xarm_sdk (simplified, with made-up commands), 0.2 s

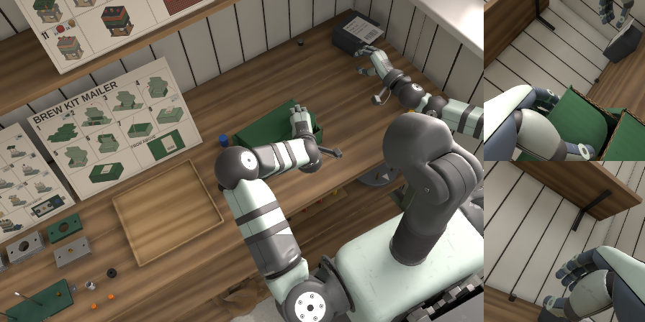R 640 -307 990, 79 29 -55, 61 -23 76, 26, tips 12 20 104, 18 59 105, 3 59 106, -10 59 103. L 550 -59 958, 52 -18 -83, -78 30 -55, 56, tips 15 -6 105, 17 -76 105, 3 -73 105, -10 -68 102. Base. Camera -107 309 2030, 50 -13 -85, -44 -89 -13
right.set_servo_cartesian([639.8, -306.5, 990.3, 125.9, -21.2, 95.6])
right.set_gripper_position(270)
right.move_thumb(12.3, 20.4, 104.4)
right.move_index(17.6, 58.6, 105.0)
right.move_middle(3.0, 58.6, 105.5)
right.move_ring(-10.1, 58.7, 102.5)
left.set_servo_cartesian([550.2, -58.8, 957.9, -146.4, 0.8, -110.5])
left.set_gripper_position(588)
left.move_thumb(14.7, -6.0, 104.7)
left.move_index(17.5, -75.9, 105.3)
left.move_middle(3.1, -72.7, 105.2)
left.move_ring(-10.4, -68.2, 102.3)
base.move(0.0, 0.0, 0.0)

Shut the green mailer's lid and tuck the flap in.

right.set_servo_cartesian([655.3, -349.2, 981.0, 126.2, -12.3, 97.3])
right.set_gripper_position(272)
right.move_thumb(12.4, 19.9, 104.4)
right.move_index(17.6, 58.7, 105.0)
right.move_ring(-10.1, 58.8, 102.5)
left.set_servo_cartesian([550.9, -58.3, 955.8, -146.7, 0.8, -110.5])
left.set_gripper_position(428)
left.move_thumb(13.8, -11.9, 104.7)
left.move_index(17.2, -70.0, 105.7)
left.move_middle(3.2, -70.0, 105.1)
left.move_ring(-10.4, -66.9, 102.3)
base.move(0.0, -0.1, 0.0)
